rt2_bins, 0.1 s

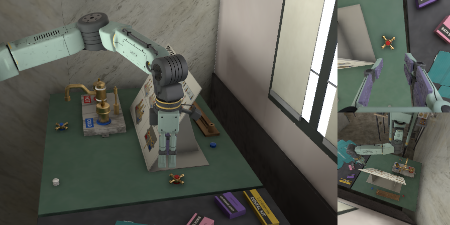R 721 -272 867, -1 1 -100, -18 -98 0, 49. Base. Camera 504 -1125 1456, 22 86 -46, 97 -24 2

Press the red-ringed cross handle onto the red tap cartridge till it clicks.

0 135 131 121 129 128 123 152 128 128 128
